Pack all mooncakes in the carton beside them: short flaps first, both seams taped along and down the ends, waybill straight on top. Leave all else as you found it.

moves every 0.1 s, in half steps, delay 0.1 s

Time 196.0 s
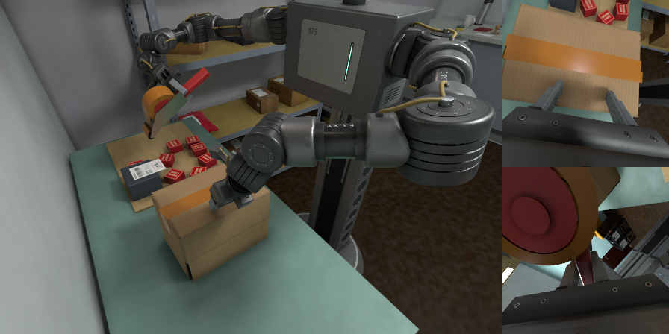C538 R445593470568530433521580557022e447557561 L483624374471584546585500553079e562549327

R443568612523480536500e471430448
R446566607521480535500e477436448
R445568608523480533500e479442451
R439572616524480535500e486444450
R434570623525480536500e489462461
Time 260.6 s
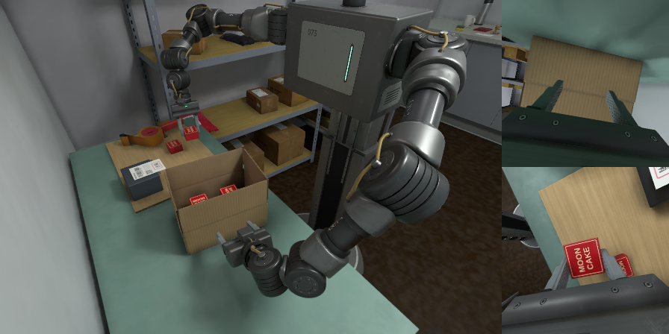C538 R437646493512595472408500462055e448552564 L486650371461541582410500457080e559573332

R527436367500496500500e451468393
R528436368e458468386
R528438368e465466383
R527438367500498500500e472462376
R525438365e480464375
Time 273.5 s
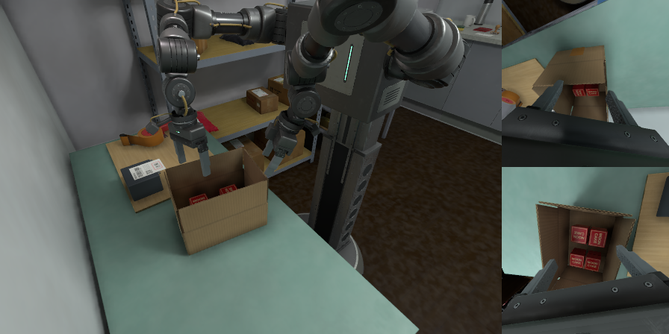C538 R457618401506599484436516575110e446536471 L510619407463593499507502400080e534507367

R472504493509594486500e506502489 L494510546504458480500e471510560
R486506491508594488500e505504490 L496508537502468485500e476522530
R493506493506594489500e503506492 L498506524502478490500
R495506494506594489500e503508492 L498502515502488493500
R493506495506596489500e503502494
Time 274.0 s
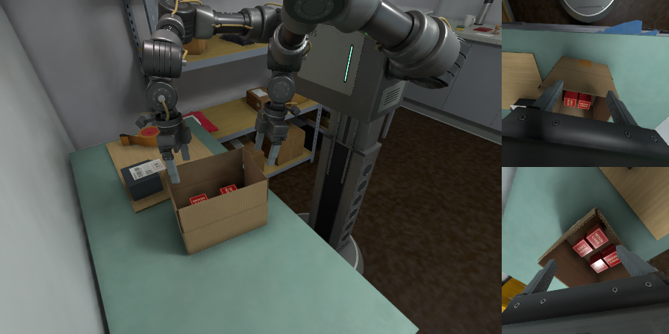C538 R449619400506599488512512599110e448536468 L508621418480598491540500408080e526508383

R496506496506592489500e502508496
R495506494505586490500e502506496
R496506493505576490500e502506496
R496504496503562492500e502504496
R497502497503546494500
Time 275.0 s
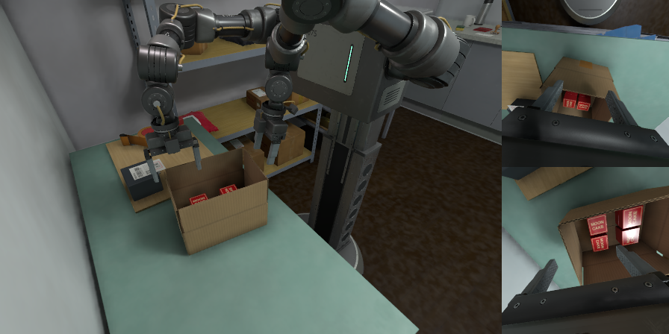C538 R447621398506599488591500541110e448539466 L508621419482598491541500409080e526508383

R503520500 L499528499e486532494
R507538499 L499554496e475572479
R511548500 L495572494500498500500e470604465
R513540502 L486564491e479592468
R518524508 L478540491500500503500e489554480
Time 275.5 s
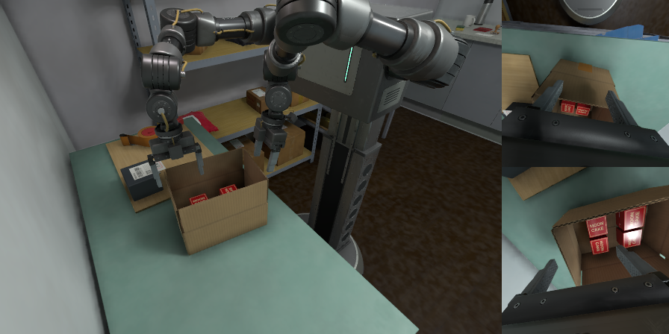C538 R449626398506599487591500542110e448542466 L508630418482598491542500409080e522520380

R528508512 L471514486497500506500e498520491
R535500517 L467500487494500511500
R539504519 L468504486494500514500
R538508517 L468510486494500517500e494522500
R536512516 L467514484492498518500e493536493
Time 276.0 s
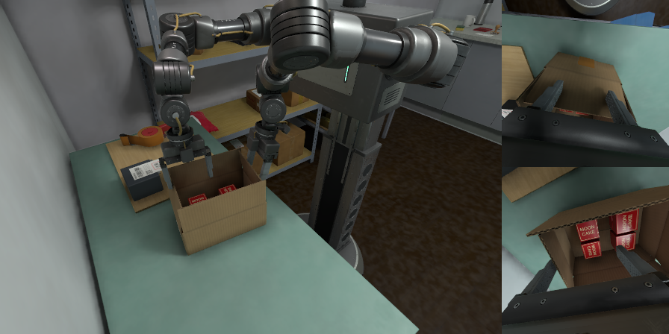C538 R455630401505599487591501542110e446545468 L501635415476596489542500409080e521527378

R533514513 L467520484491498519500e490542501
R531514513 L468524486491498519500e490548504
R526514511 L471530486491498519500e490556504
R524516511 L475532488491498519500e490554509
R522518509 L482532489492500515500
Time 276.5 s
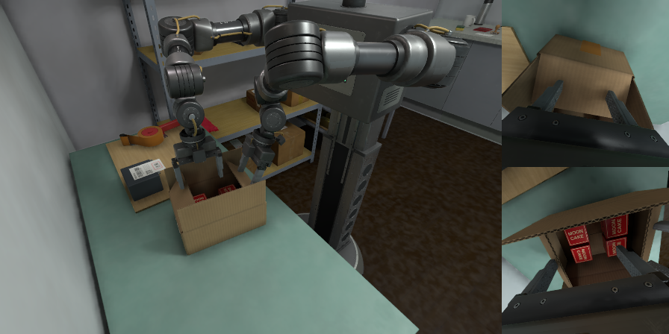C538 R462633404505599487591501541110e445548470 L494640412462591483542500409080e519538377

R522522509 L488528492494500511500
R522528509 L493524495
R519532509 L496520496
R518536508 L497516497
R515538508 L499512496
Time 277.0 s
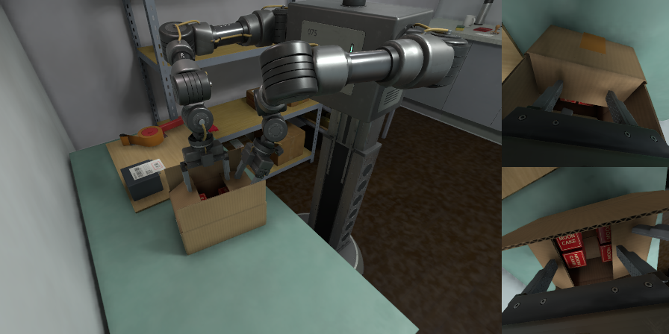C538 R467639406505599487591501542110e445552470 L491645411454586480541500409081e518545379

R511534506 L500508497
R508532503
R506526503e503510494
R504522502 L504496499500498497500
R501514501 L525454501503498492500
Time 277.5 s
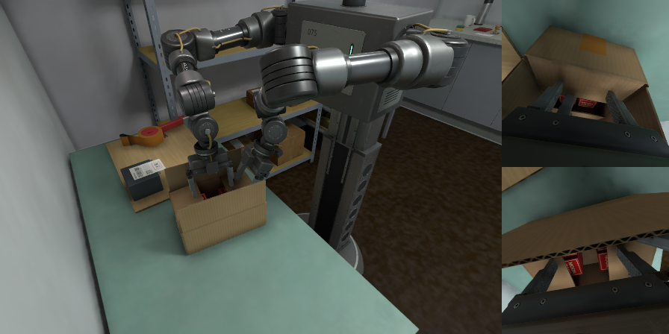C538 R469646407505599487591501542110e446557470 L491647411454586480541500409081e518546379

L548406505506498486500e513398496
L559378505509498483500e527364486
L555384501513492485500
L533416483523480490500
L510448464533466494500
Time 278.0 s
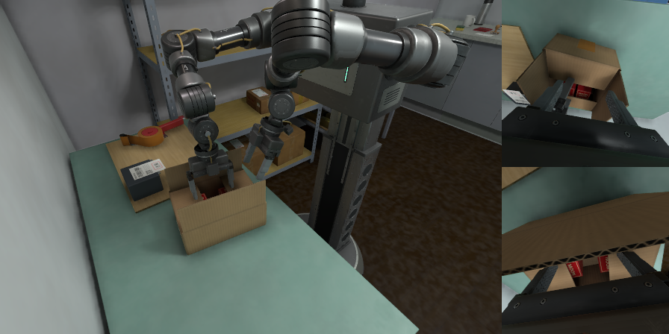C538 R469648407505599487591501542110e446557469 L501626411463591484544502410080e522525376

L492474447541454500500e573512364
L483486443545450502500e582538362
L477492440547446503500e589544372
L474494440547446503500
L474496442544446500500
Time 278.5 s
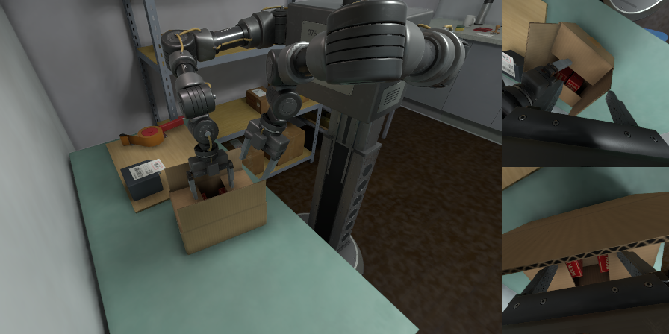C538 R469648407505599487591500542110e446557469 L500619400466594503572528437080e541526347

L471496448543446496500
L466500460539446486500
L463506469536446475500
L459508476535448470500
L459508476534450469500
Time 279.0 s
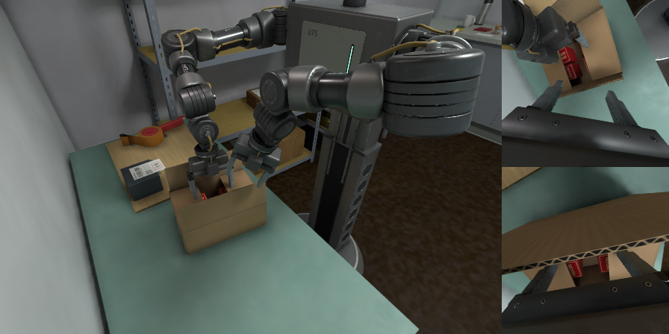C538 R469648407505599487591500542110e446557469 L492618388468593519593535489080e555535332

L460508477532452470500
L465508480529456473500
L469506485525464477500
L476504489519472482500
L483502491513482488500
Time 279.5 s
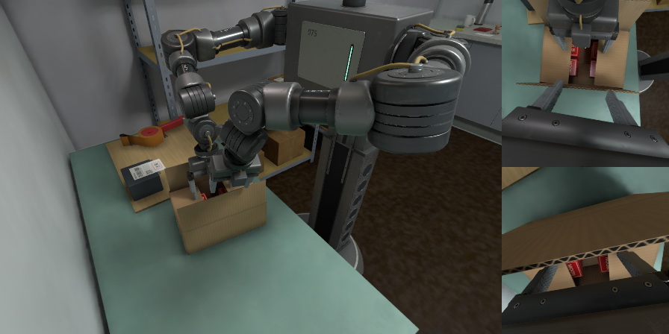C538 R469648407505599487591500542110e446557469 L483620383480592534594508533080e552541333

L490502495507488493500
L494500497
hold
L500500500500500500500
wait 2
L499520499e497506503
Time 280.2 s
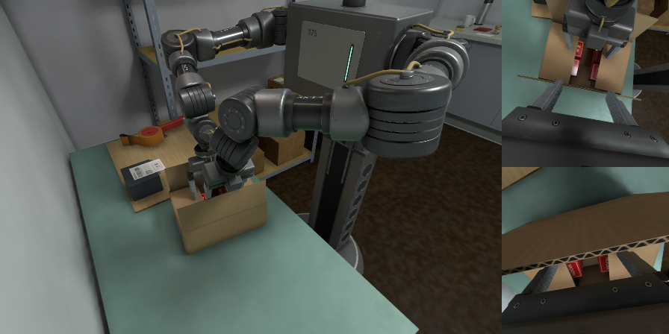C538 R469648407505599487591500542110e446557469 L481621381482590539591500542080e551543334

L497538503e493514504
L491536517e484520512
L483518532e477510519
L480518540e471514521
L478522542
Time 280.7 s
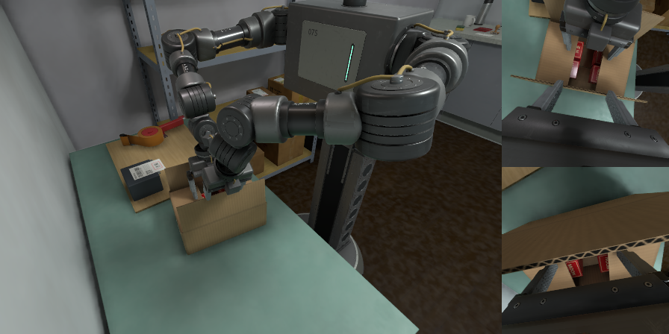C538 R469647407505599487591501542110e446557469 L480625384482590539591500542080e548545336

L480528540
L481534539
L483538535
L486542529
L489550518
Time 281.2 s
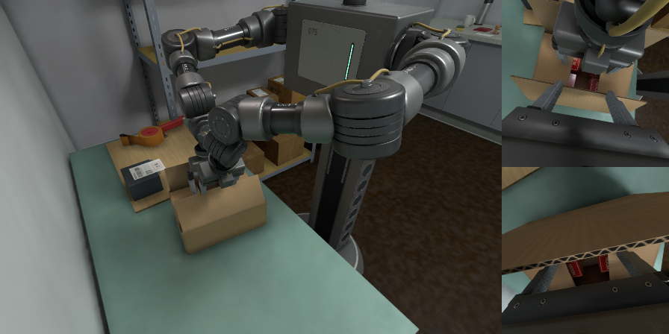C538 R469647407505599487591501542110e446557469 L475630394482590539591500542080e541549342

L496556504
L505558487
L509552478
L512542475
L511538476
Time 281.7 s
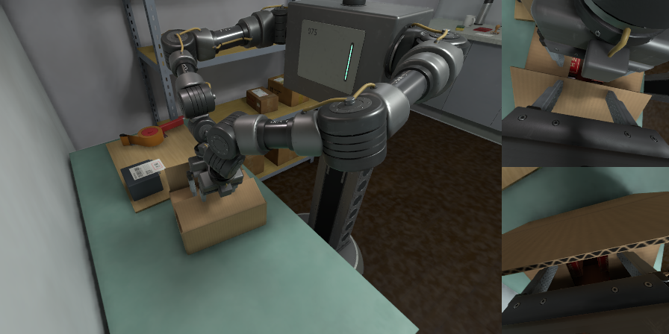C538 R469648407505599487591500542110e446557469 L474640396482590540591500542081e540557344

L508534482
R500504500 L505532487
L505524490
hold
hold
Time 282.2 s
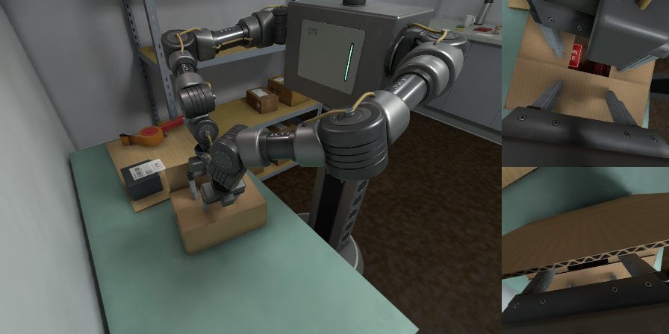C538 R469648407506599487591500541110e446557469 L475646394482590540591500542080e541561343

R497448506499498499470
R494396511494500497500
R489364515487500495500
R483378526483500494500
R465414551472500488500
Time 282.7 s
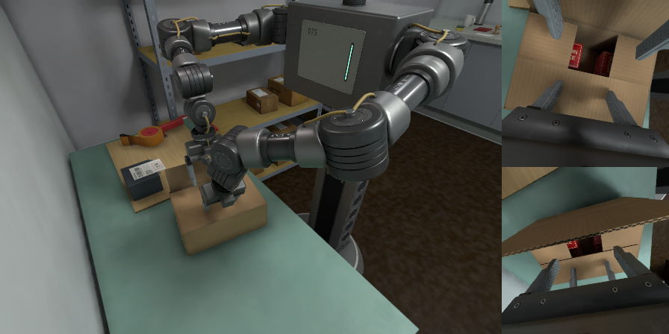C538 R468632409508598483591500541093e442548476 L475646393482590540591500542080e541561343

R452456572465500483500
R458510563471500486500
R475540534482500492500e488542582
R499540493493500495500 Le494496503
R513520467
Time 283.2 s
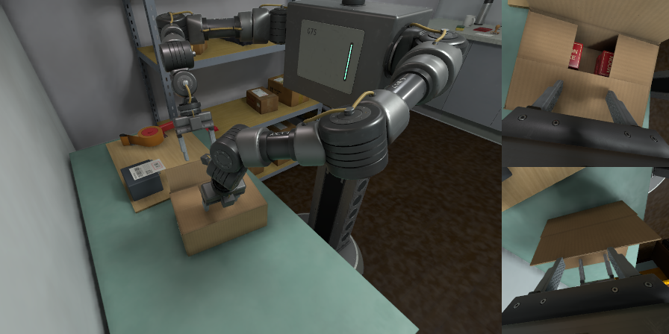C538 R460624422517591462591501541080e435550506 L475646393482591539591500542080e541561343

R517514454
R517518454
R517524457
R517530457
R516536458
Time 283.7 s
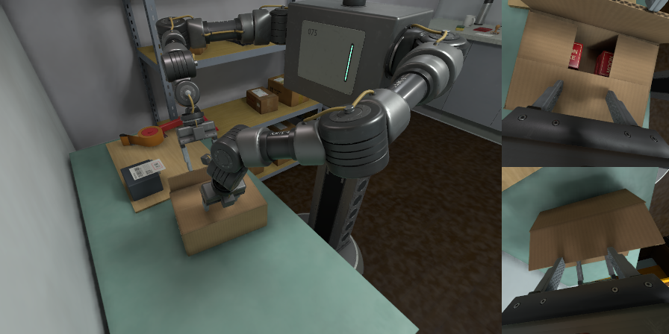C538 R464627413518590461591500541080e436552498 L475646393482590539591500542080e541559343

R513540464
R507548478
R500554492
R494556508
R491552519
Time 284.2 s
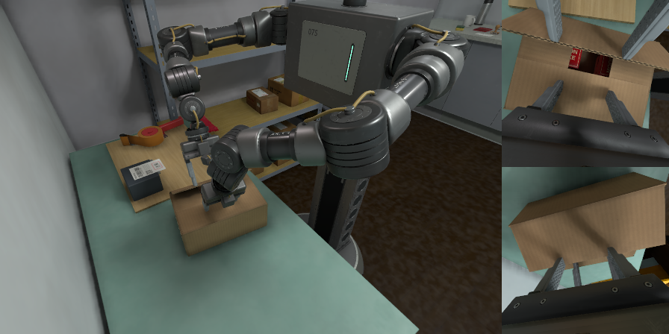C538 R467636406518590460591500541080e438559491 L475646393482590539591500542080e541560343

R488544522
R489540521
R491536517
R494532514
R494526511
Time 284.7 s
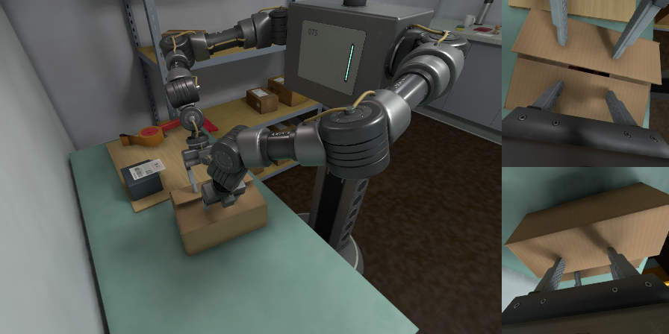C538 R466644409518590460591500541080e438564494 L475646393482590539591500542080e541560343

hold
hold
hold
L520502506500478500470
L536496516500452500500
